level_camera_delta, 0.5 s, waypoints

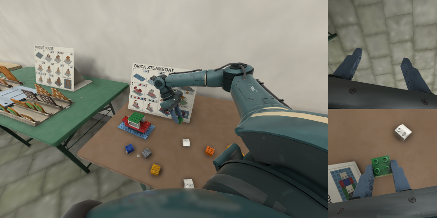R 77 411 411, 42 83 -35, -58 -5 -81, 31. L -440 363 -5, 0 100 1, 14 1 -99, 72. Base. Head -34 40. Camera 1258, 0 64 77, 100 0 0

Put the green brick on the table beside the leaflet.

R477509521501411505492 L500500500
